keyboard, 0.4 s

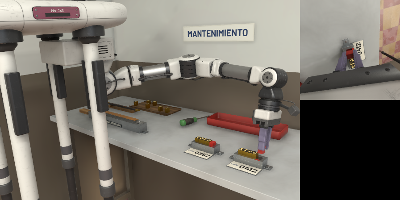R 352 402 866, -15 98 -14, -68 -21 -71, 21. Base. Camera 476, -1 25 97, 100 5 0

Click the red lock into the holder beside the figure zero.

> a2 f9 x21
